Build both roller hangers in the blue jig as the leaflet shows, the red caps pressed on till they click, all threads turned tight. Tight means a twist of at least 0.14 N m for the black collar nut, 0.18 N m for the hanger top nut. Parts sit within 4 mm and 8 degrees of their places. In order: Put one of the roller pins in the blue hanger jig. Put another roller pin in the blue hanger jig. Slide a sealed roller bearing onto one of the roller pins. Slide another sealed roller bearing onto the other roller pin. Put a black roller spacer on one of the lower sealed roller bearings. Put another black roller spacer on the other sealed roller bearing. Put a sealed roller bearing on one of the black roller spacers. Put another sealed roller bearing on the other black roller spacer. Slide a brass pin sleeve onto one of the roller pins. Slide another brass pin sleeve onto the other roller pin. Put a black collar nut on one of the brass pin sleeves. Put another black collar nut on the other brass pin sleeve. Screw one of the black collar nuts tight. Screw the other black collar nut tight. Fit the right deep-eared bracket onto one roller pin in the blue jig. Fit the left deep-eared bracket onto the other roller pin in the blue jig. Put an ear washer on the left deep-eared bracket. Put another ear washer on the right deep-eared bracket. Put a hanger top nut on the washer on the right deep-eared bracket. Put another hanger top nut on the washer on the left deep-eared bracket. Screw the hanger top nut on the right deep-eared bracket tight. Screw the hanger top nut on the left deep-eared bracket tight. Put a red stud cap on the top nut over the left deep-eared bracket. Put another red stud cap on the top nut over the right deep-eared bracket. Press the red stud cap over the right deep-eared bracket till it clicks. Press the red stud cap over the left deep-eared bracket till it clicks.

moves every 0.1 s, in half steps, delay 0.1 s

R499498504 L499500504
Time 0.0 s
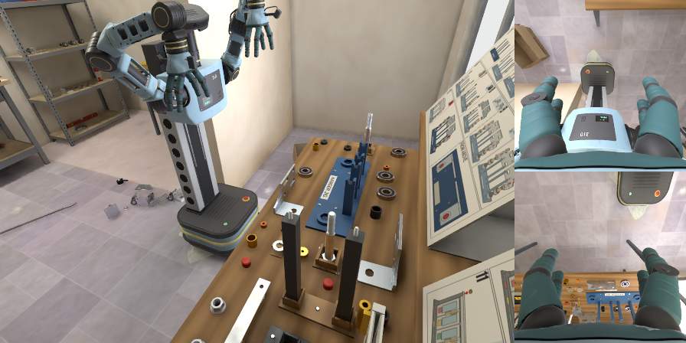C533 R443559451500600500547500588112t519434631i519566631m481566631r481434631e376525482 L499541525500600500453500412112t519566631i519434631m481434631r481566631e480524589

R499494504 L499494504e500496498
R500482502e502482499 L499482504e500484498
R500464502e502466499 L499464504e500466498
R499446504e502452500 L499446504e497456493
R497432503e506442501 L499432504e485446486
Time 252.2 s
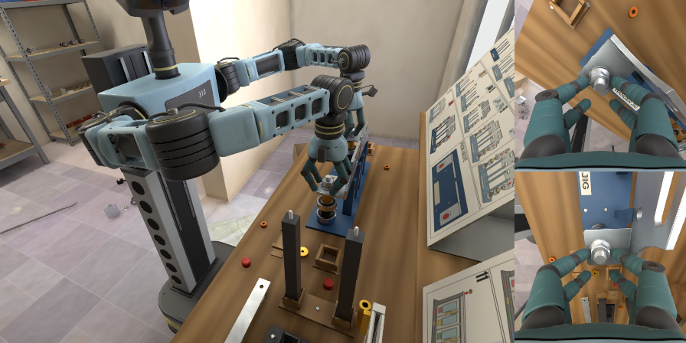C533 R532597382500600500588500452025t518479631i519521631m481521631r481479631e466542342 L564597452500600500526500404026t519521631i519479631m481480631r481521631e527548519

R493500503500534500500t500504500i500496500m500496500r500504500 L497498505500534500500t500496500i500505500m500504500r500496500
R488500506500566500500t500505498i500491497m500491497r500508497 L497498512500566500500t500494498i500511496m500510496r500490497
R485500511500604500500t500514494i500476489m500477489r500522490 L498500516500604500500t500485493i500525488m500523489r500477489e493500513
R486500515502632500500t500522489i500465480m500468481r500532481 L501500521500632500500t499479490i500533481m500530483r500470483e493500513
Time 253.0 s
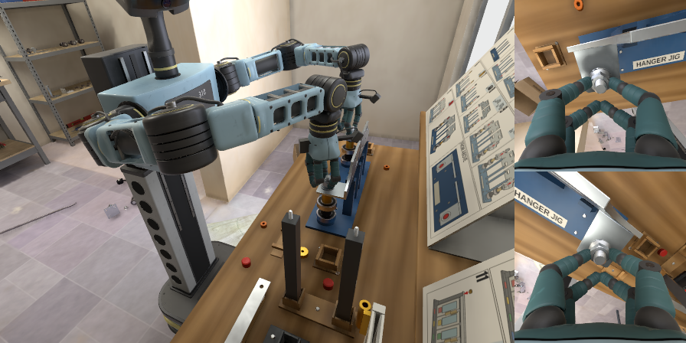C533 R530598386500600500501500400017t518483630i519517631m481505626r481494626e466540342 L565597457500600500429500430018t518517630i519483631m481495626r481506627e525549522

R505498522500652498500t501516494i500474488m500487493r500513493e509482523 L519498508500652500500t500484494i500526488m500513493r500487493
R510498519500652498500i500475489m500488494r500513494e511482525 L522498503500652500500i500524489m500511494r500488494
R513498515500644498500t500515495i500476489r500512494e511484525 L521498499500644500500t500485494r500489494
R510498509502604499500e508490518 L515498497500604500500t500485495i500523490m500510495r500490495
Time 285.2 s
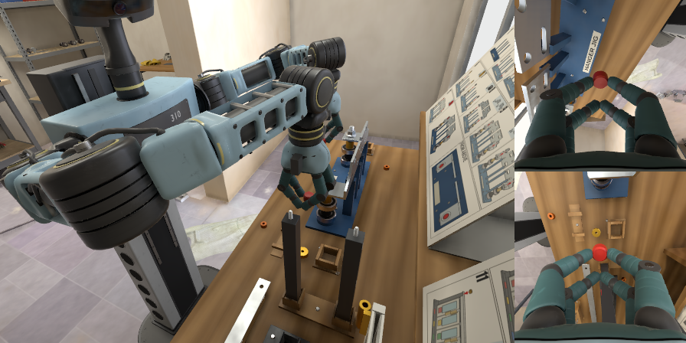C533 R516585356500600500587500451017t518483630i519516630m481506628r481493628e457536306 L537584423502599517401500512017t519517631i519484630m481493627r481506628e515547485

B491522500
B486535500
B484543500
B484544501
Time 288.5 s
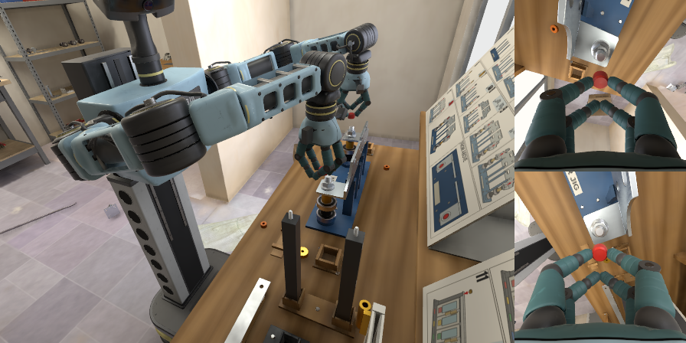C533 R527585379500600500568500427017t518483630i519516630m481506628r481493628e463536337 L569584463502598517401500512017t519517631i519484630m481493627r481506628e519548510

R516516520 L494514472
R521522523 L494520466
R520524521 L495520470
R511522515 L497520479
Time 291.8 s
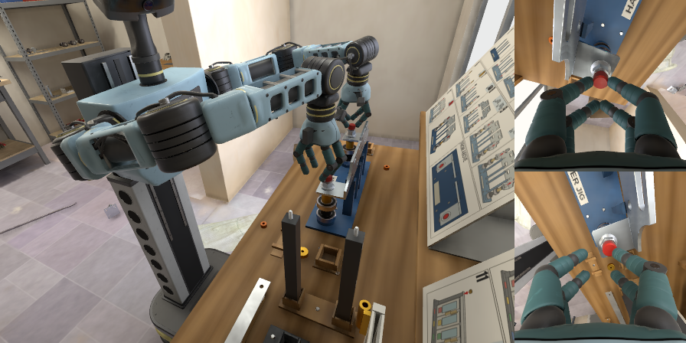C533 R528589386500600500568500427032t518476631i519524631m481523631r481476631e466538341 L569591458502598517401500512017t519516631i519484631m481493627r481506628e520550508

hold
hold
R496500499
hold
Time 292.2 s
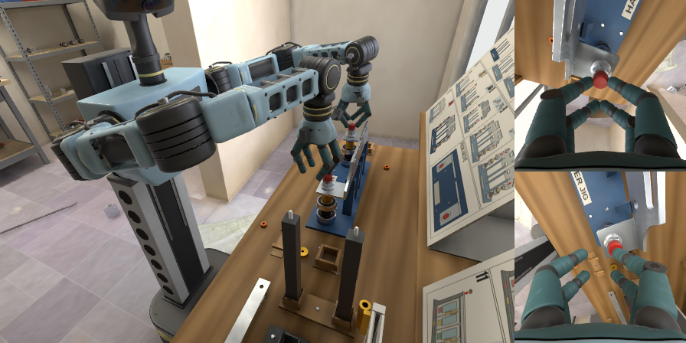C533 R527589388500600500568500427032t518476631i519524631m481523631r481476631e466538341 L569591458502598517401500512017t519516631i519484631m481493627r481506628e520550508

Lt500494498i500510496m500502499r500498499
Lt500498500i500503499m500501500r500499500
Lt500501500i500499500m500499500r500501500
Lt500503500i500497500m500497500r500503500
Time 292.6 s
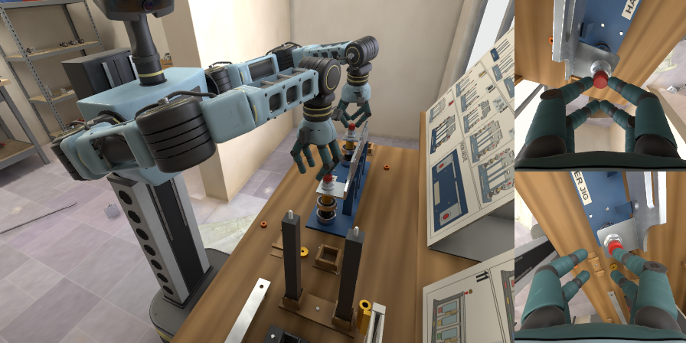C533 R527589387500600500569500427032t518476631i519524631m481523631r481476631e466538341 L569591458502598517401500512017t519517631i519483631m481493627r481507628e520550508

Lt500505500i500495500m500495500r500505500
Lt500508500i500493500m500488502r500512502
Lt500504500i500495500m500488503r500513503
Lm500490503r500511503
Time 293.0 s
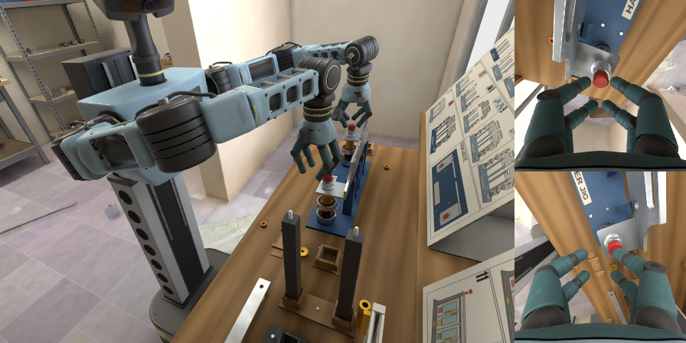C533 R527589387500600500568500427032t518476631i519524631m481523631r481476631e466538341 L569591458502598517401500512028t519522631i519479631m481488628r481512628e520549508

L496496499m500494502
L496490499m500496501r500504501
L496480499
L490474500492500500500
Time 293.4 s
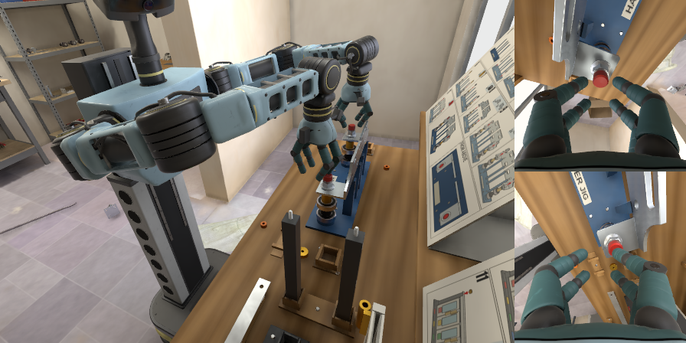C533 R527589387500600500569500427032t518476631i519524631m481523631r481476631e466538341 L569591458502598517401500512032t519524631i519476631m481478631r481522631e520549508

L481472502483500502500
L468486507475500502500m500499500
L461500507470500503500
L468506507
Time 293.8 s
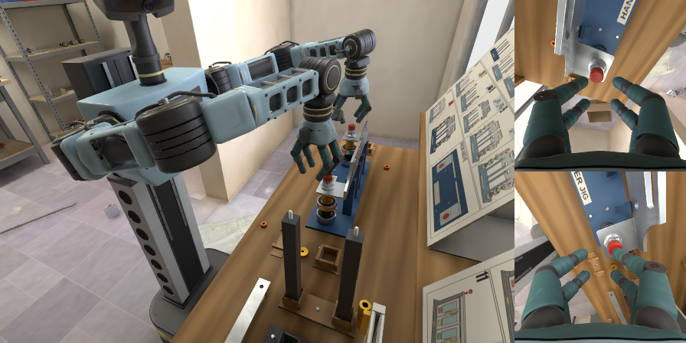C533 R527589387500600500569500427032t518476631i519524631m481523631r481476631e466538341 L566588458502600510401500512032t519524631i519476631m481477631r481523631e519549511

L481504502487500501500
hold
hold
hold
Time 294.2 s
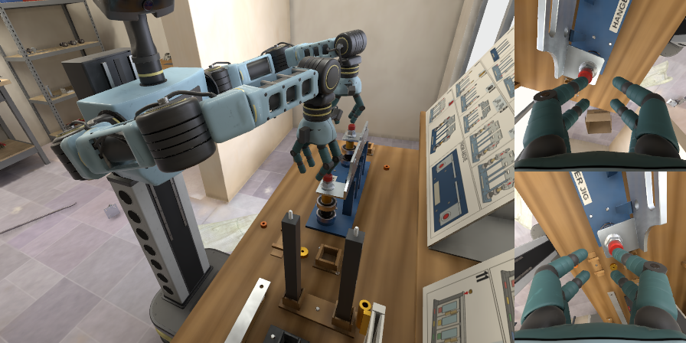C533 R527589388500600500569500427032t518476631i519524631m481523631r481476631e466538341 L563588459501600500401501512032t519524631i519476631m481476631r481523631e515551516

hold
R496502501 L496502501
R496504499 L495506503500500502500
R496510499 L496510501
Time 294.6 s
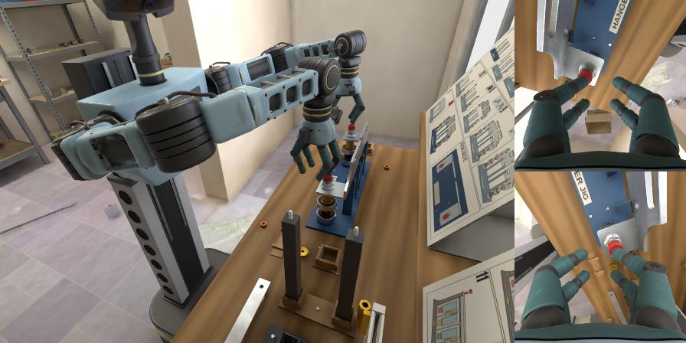C533 R527589388500600500569500427032t518476631i519524631m481523631r481476631e466538341 L563589459500600500401500512032t519524631i519476631m481476631r481523631e515551516

R498514500 L498514501
R498516500 L498514500
R498520500 L498516500
R498522500i500500501 L498520500
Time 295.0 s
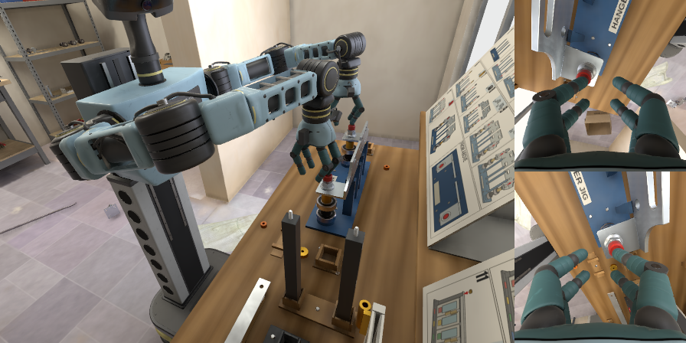C533 R526590388501600500568499427032t518476631i519524630m481523631r481476631e466538341 L562590459500600499401500512032t519524631i519476631m481476631r481523631e515551517

R498526500 L500524500
R498528500 L500526500
R500530500i500500502 L500528500i500500502
Ri500500503 L500526500
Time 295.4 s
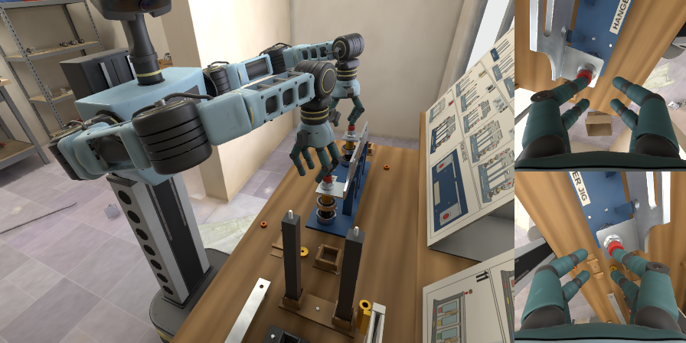C533 R526591388503600499568497427032t518476631i519524629m481523631r481476631e466538340 L562591459502600498401502512032t519524631i519476629m481476631r481523631e515552517

Ri500501504 L500526500i500500503
R500528500
Li500500504
Ri500501505
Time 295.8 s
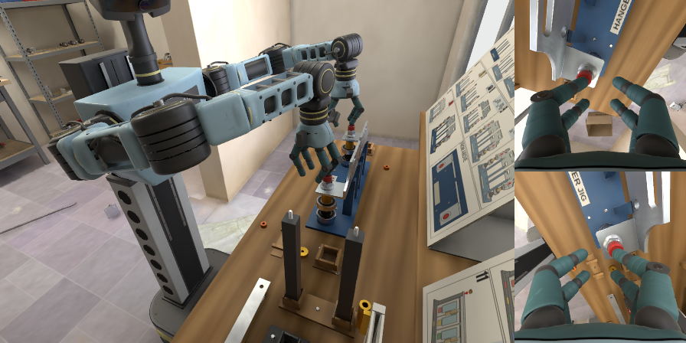C533 R526591388504600499568497427032t518476631i519524629m481523631r481476631e466539340 L562591459503600498401503512032t519524631i519476629m481476631r481523631e514552518

hold
R500524498i500501505 L500522500i500500504
R500518498i500501505 L502514500i500500504
R502510499 L502506499i500500504
R500500498 L502498499e506492491
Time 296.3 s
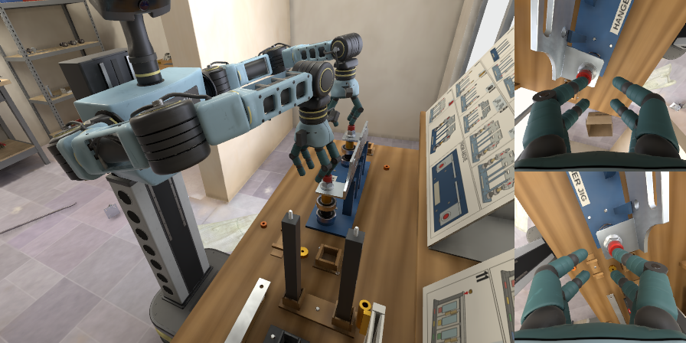C533 R526590388504600499568496427032t518476631i519524631m481523631r481476631e465538340 L562590459503600498401503512032t519524631i519476631m481476631r481523631e514552518

R500494498 L502492499e507486489
R503492497 L504488499e507486489
R507492489 L511488498i500498501e509488486
R514492483i500503500 L519488496i500498500e512494482
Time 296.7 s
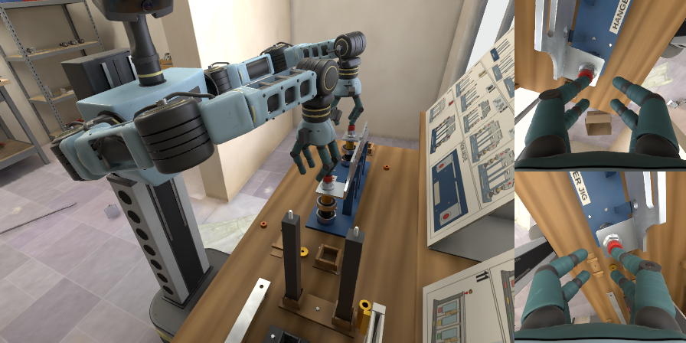C533 R527589387501600500568499427030t518476631i519522634m481523631r481476631e465538341 L563589459500600499401500512030t519524631i519478633m481476631r481523631e515550517

R515496479i500502498 L526494496i500499498
R515502479i500500497 L524500495i500500497
R512510482 L517510498
R507520489 L509522498
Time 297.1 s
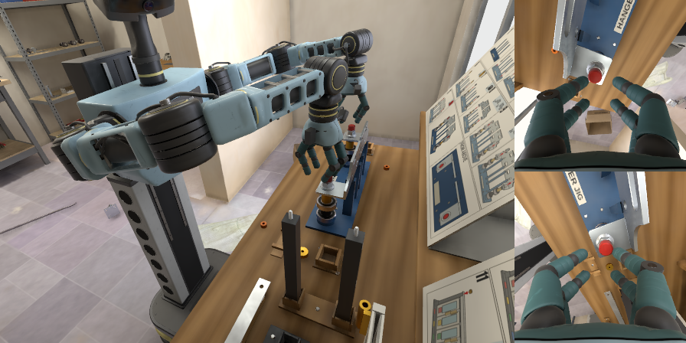C533 R530589384500600500568500427033t518476631i519525633m481523631r481476631e466538341 L567588458499600500401499512032t519524631i519476632m481476631r481523631e517550514

R501528494 L504528501
R499530498 L500530500
R496526499 L498524500
L496516499
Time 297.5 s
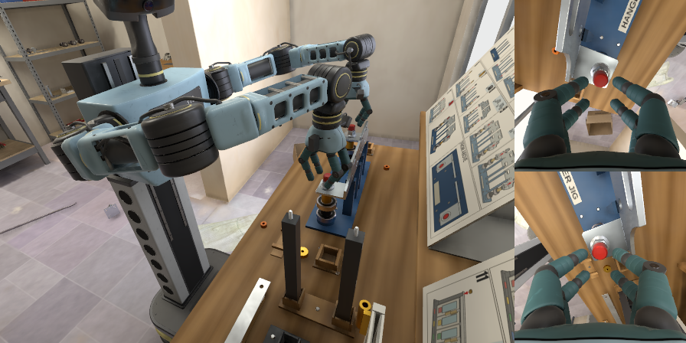C533 R531593383500600500569500427032t518476631i519524632m481523631r481476631e466540341 L569592458499600500401499512032t519524631i519476631m481476631r481523631e517551513

hold
hold
hold
hold
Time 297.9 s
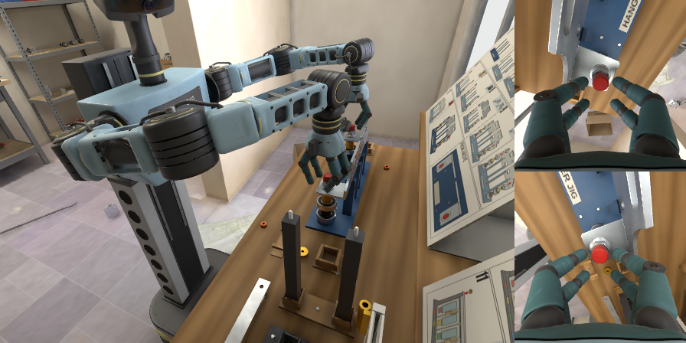C533 R531594383500600500568500427032t518476631i519524631m481523631r481476631e466541341 L569594458500600500401500512032t519524631i519476631m481476631r481523631e517551514

Rt500510500i500494499m500496500r500510500 Lt500490500i500505500m500510500r500495500
hold
Rt500504500i500494500m500495500r500505500 Lt500495500i500505500m500505500r500495500
R498500500i500495500m500496500r500504500 Lt499500500i500505500m500504500r500495500
Ri500495500m500496500 Lt500501500i500505500r500495500
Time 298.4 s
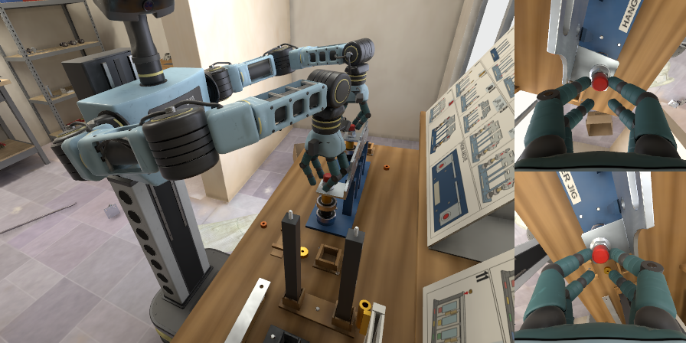C533 R531595383500600500569500427021t518483631i519520631m481521631r481484631e466541341 L568594458499600500401500512021t519517631i519480631m481483631r481520631e517551514

Ri500501500m500496500 Lt500497499i500501499m500502499r500498499
R496500499t500502499i500498499m500499499r500501499 Li500501499m500502499r500499499
hold
R496498499t500502500i500497499r500501500 L498496500
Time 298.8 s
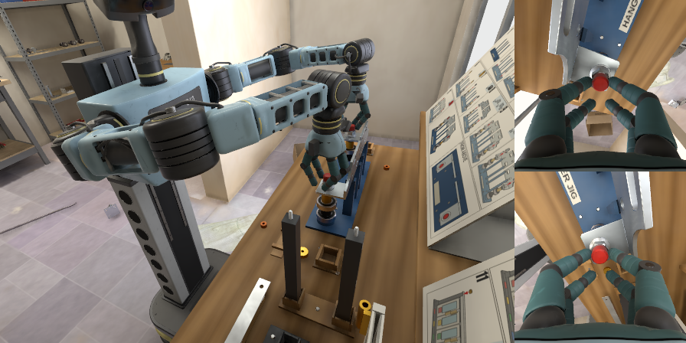C533 R531595383500600500569500427020t518482631i519518631m481516631r481486631e466541341 L568594458499600500401500512019t519517631i519482631m481486631r481515631e517551514

R498494500 L498494500
R498492500 L498490500
R496490499 L498488500
R496490499m500499500
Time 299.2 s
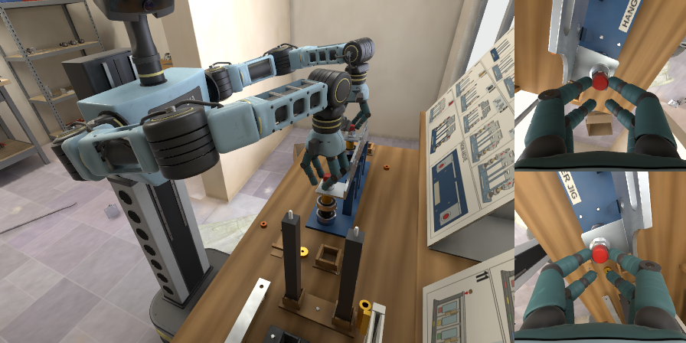C533 R531594383500600500569500427019t518482631i519518631m481517630r481487631e466541341 L568594458499600500401499512019t519517631i519482631m481487630r481515630e517551514

L499492498
hold
hold
L496496499
Rt500502499
